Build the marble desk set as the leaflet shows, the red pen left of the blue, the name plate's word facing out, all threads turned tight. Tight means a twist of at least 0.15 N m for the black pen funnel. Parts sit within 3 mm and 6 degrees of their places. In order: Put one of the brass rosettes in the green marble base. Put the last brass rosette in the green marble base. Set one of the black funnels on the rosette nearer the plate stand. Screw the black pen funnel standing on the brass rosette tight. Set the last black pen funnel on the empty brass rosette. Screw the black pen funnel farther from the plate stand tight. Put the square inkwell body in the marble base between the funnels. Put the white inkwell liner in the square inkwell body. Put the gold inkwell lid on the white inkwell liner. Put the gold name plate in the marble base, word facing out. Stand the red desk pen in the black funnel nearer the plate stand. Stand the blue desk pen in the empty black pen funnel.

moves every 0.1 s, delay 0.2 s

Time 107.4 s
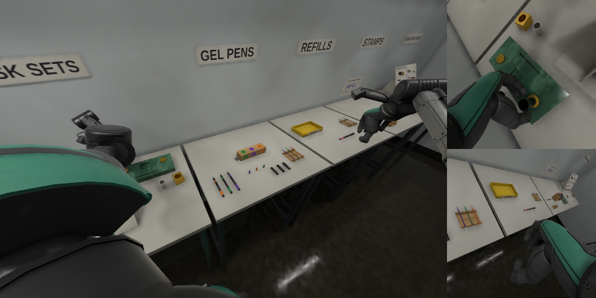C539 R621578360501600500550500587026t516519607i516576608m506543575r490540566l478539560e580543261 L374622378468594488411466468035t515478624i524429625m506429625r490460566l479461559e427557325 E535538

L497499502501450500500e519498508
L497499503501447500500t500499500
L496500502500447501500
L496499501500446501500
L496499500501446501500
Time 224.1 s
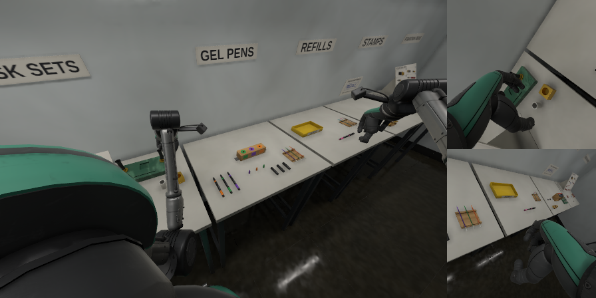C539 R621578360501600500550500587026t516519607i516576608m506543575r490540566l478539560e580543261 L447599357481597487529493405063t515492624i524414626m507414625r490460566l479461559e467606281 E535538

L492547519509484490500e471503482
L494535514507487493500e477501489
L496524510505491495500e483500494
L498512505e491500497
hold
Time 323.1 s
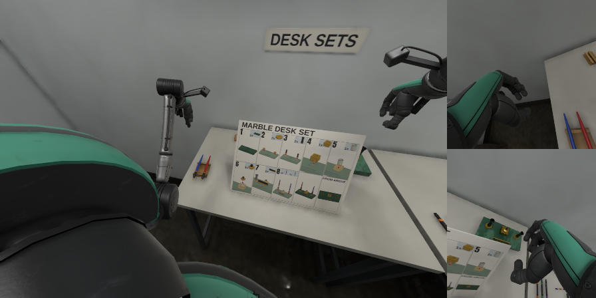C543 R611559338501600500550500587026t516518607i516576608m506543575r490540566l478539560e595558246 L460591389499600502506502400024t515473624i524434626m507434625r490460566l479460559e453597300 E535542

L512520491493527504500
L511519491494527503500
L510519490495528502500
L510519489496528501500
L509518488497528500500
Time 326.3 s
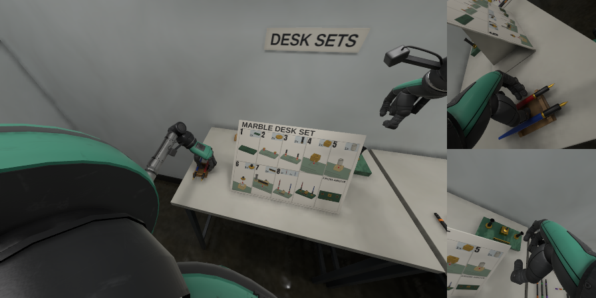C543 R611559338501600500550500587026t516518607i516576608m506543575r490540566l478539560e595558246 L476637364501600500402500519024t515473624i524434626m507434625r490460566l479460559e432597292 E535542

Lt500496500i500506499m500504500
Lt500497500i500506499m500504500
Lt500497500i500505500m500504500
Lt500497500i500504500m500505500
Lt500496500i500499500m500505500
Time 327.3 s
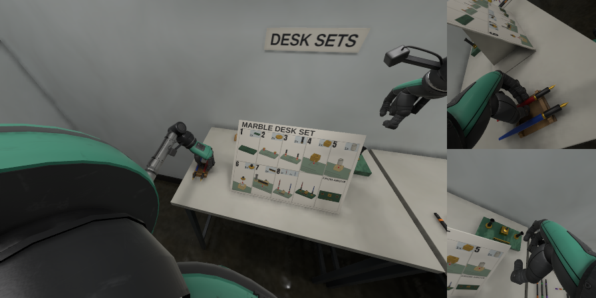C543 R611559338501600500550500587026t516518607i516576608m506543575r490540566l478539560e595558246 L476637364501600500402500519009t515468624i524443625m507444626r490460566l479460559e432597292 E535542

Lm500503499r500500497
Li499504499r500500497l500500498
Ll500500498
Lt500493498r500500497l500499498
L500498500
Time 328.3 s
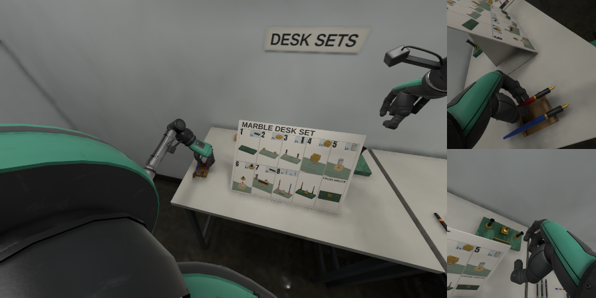C543 R611559338501600500550500587026t516518607i516576608m506543575r490540566l478539560e595558246 L476632364500600500402500519007t515466624i523444626m506444625r490459559l478459553e431597293 E535542

L507450512500500497500e488478524
L506446512e484472526
L505444510500500498500e482469526
L503443506e482466523
L501442502e482464520
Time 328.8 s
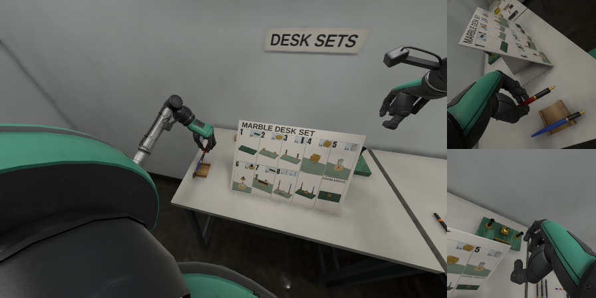C543 R611559338501600500550500587026t516518607i516576608m506543575r490540566l478539560e595558246 L479607369503600501402503519007t515466624i523444626m506444625r490458558l478459552e426587304 E535542

L498442498e482462517
L496444494499500501500e483462514
L493447490499500502500e483463509
L492453487499499502500e482464504
L493464489499499502500e486472502
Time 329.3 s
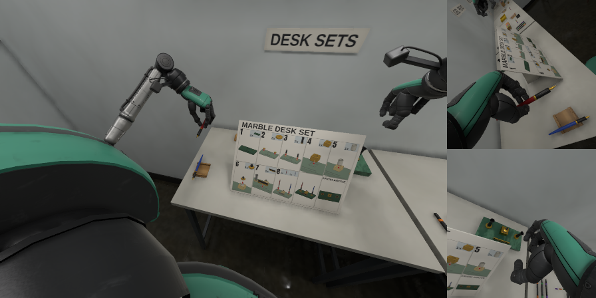C543 R611559338501600500550500587026t516518607i516576608m506543575r490540566l478539560e595558246 L479576369504600501402503519007t515466624i523444626m506444625r490458558l478459552e416567314 E535542

L494476492e491480501
L497488496e495490500
L499495499500500500500
L500500500
hold
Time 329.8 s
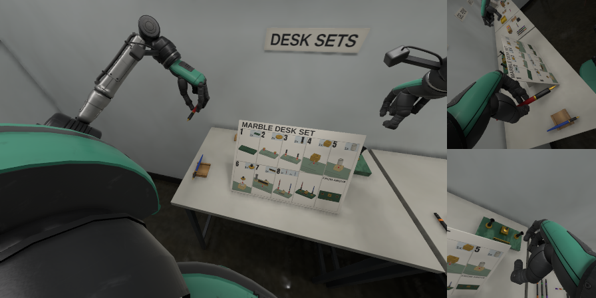C543 R611559338501600500550500587026t516518607i516576608m506543575r490540566l478539560e595558246 L476559364501600500402501519007t515466624i523444626m506444625r490458558l478459552e410553316 E535542

hold
B501496500
B504489500
B508480500
B510472500
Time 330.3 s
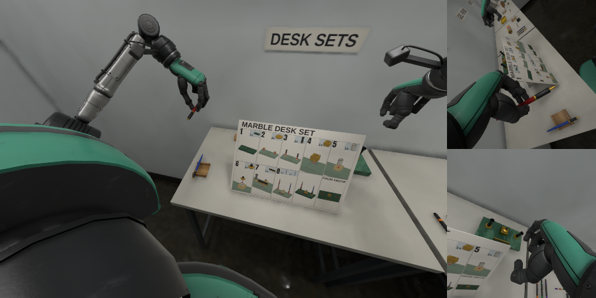C543 R611559338501600500550500587026t516518607i516576608m506543575r490540566l478539560e595558246 L476559364501600500402501519007t515466624i523444626m506444625r490458558l478459552e410553315 E535542

B513464499
B515458499
B518452499
B519447500
B521442500
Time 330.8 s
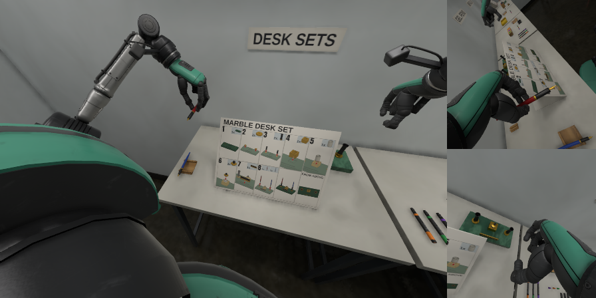C543 R611559338501600500550500587026t516518607i516576608m506543575r490540566l478539560e592558247 L476559364501600500402501519007t515466624i523444626m506444625r490458558l478459552e407553316 E535542

B522439499
B523436499
B524435499
B524434499
B523435499
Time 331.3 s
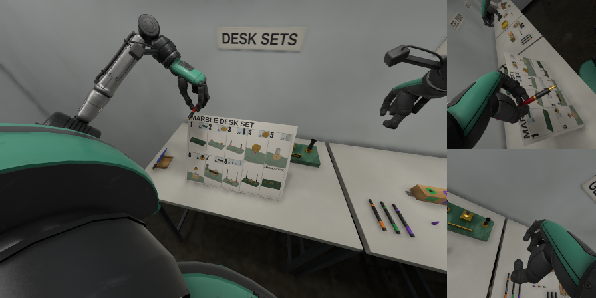C543 R611559338501600500550500587026t516518607i516576608m506543575r490540566l478539560e591558247 L476559364501600500402501519007t515466624i523444626m506444625r490458558l478459552e406553316 E535542

B523437499
B522440499
B520444499
B518448499
B517454499
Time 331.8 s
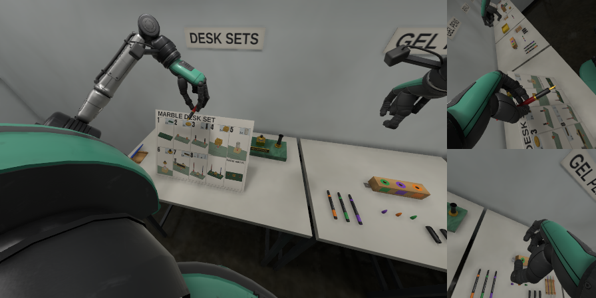C543 R611559338500600500550500587026t516518607i516576608m506543575r490540566l478539560e591558247 L475558364500600500402500519007t515466624i523444626m506444625r490458558l478459552e406553316 E535542

B515460500
B512467500
B509475500
B506483500
B503491500
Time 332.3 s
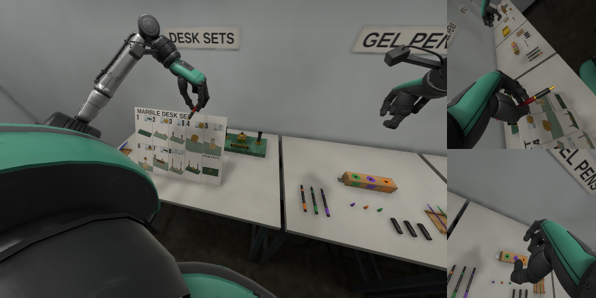C543 R611559338500600500550500587026t516518607i516576608m506543575r490540566l478539560e592558247 L475558364500600500402500519007t515466624i523444626m506444625r490458558l478459552e407553316 E535542

hold
hold
hold
hold
hold
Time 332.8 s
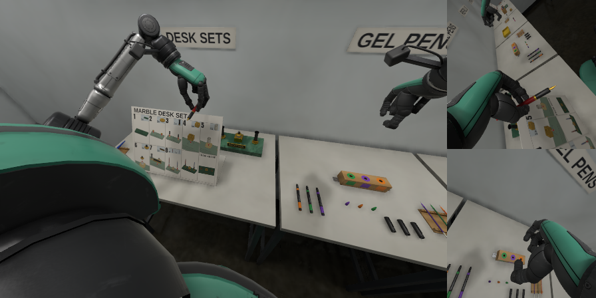C543 R611559338501600500550500587026t516518607i516576608m506543575r490540566l478539560e595558246 L476559364501600500402501519007t515466624i523444626m506444625r490458558l478459552e410553315 E535542

L505491505506497503500
L507482512512493505500
L509475518516490507500
L512472522519488509500
L514473523521487509500
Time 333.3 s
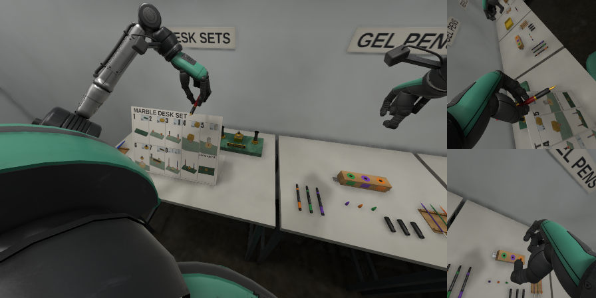C543 R611559338501600500550500587026t516518607i516576608m506543575r490540566l478539560e595558246 L477554368495599511401494511007t515466624i523444626m506444625r490458558l478459552e410551317 E535542

L514478523522487509500
L513487524522487510500
L513496524522487510500
L513505524522487510500
L514513525523487510500i499505498r499499499
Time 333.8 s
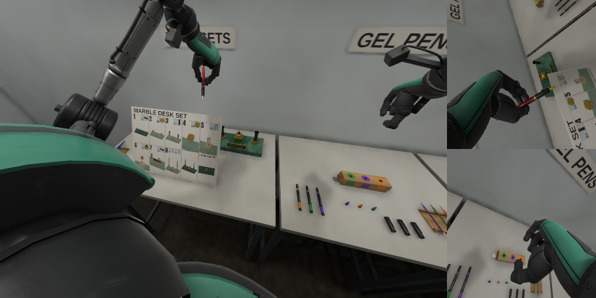C543 R611559338501600500550500587026t516518607i516576608m506543575r490540566l478539560e595558246 L483542382471586543405477481007t515466624i523444626m506444625r490458558l478459552e420547324 E535542

L514519525523487509500
L514523525522488509500
L513528525522488510500
L513535526522487510500
L513543526522487510500
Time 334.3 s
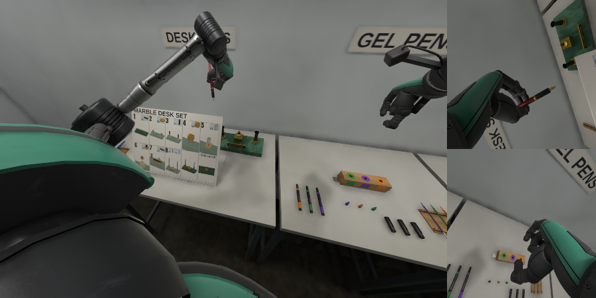C543 R611559338501600500550500587026t516518607i516576608m506543575r490540566l478539560e595558246 L489550397445556562418476449007t515466624i523445625m506444625r490458557l478459552e426551327 E535542

L513549525522488510500
L513554524520489510500
L512556522519490509500
L510554520517490508500
L508549518515491507500e541516496
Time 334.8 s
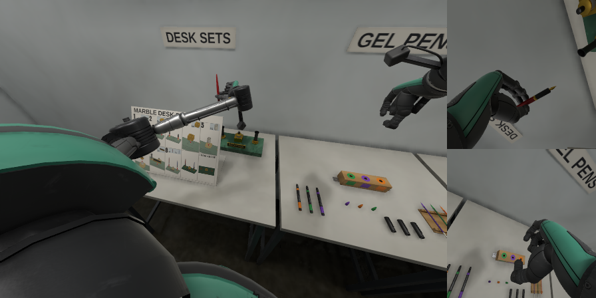C543 R611559338501600500550500587026t516518607i516576608m506543575r490540566l478539560e595558246 L495573411423521560437488423007t515466624i523445625m506444625r490458557l478459552e440562327 E535542

L506538514512494505500
L504525509508497504500
L502514504503499502500
hold
L498501499500500500500
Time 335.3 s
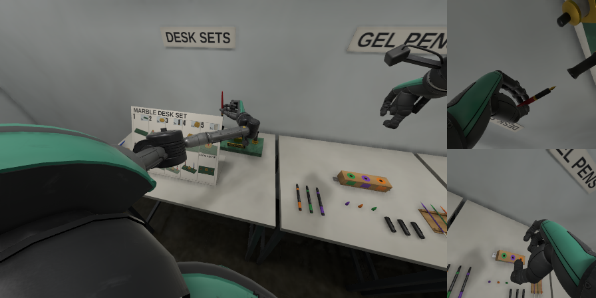C543 R611559338501600500550500587026t516518607i516576608m506543575r490540566l478539560e595558246 L499592418415500552448500415007t515466624i523445625m506444625r490458557l478459552e459570325 E535542

L499501499
L500502500
L500507501501500499500
L499512500503500499500
L499514500503500499500
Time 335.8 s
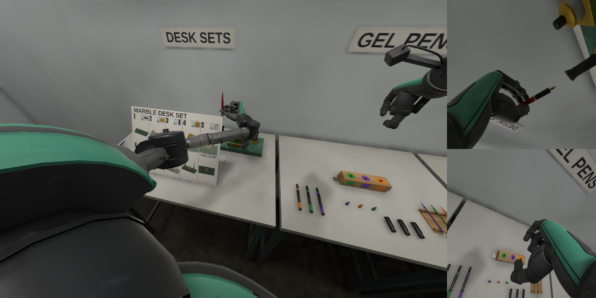C543 R611559338501600500550500587026t516518607i516576608m506543575r490540566l478539560e595558246 L499593418415500552448500415007t515466624i523445625m506444625r490458557l478459552e461571325 E535542

L499513501503500499500
L499511501502500499500
L500510500
L500510499
L500510499
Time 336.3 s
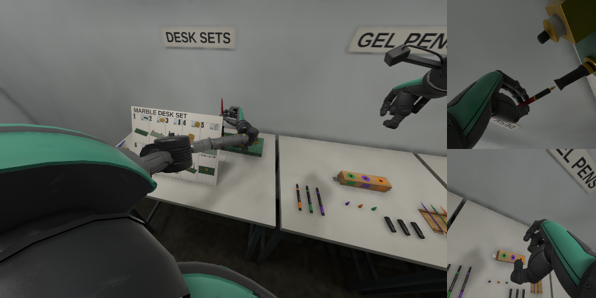C543 R611559338501600500550500587026t516518607i516576608m506543575r490540566l478539560e595558246 L498600419414499552448505415007t515466624i523445625m506444625r490458557l478459552e464573323 E535542

L500508500
L500507500
L500506500
L500505500
L500504500
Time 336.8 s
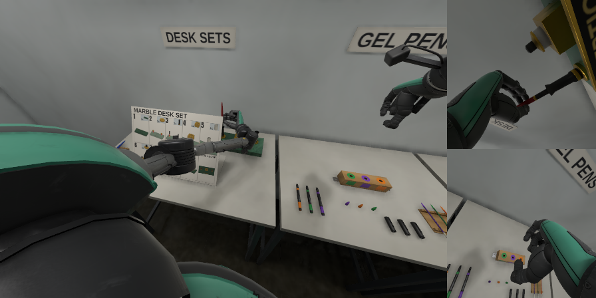C543 R611559338501600500550500587026t516518607i516576608m506543575r490540566l478539560e595558246 L498605419414499552448505415007t515466624i523445625m506444625r490458557l478459552e466574322 E535542

L500505499
L500506499
L500507500
L500507500
L500507500
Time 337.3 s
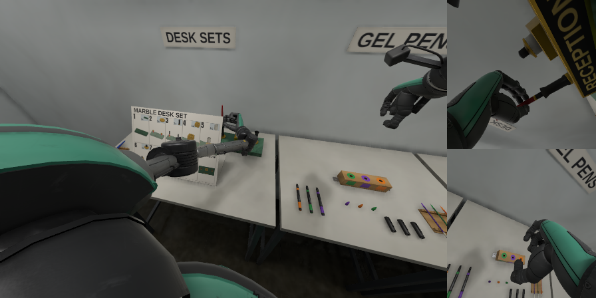C543 R611559338501600500550500587026t516518607i516576608m506543575r490540566l478539560e595558246 L498608418414499552448505415007t515466624i523445625m506444625r490458557l478459552e468575321 E535542

L500506500
L500504500
hold
hold
hold
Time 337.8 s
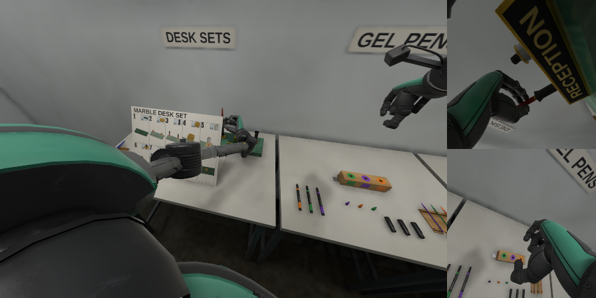C543 R611559338501600500550500587026t516518607i516576608m506543575r490540566l478539560e595558246 L498611419414499552448505415007t515466624i523445625m506444625r490458557l478459552e471576320 E535542

Lt500497499i500502499m500502499
Lt500499500i500500501m500501500
Lt500501500i500499500m500499500
Lt500501500i500498500m500498500
Lt500502500i500498500m500497500
Lt500503500i500497500m500497500
